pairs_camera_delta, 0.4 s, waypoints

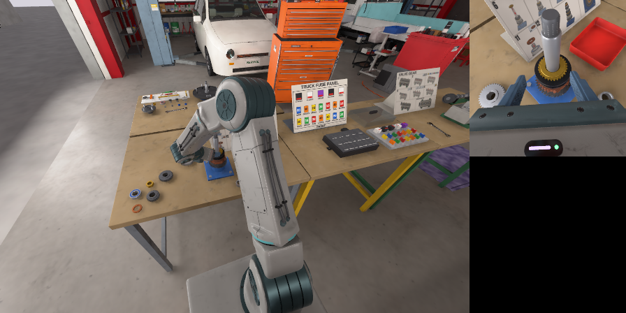R -114 -22 840, 31 -2 95, 91 28 -29, 73. Camera 723, 0 -72 -69

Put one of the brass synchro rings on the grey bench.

position x=+24 y=-10 z=+31 rotation rx=-0.2 ry=+0.6 rz=+0.7
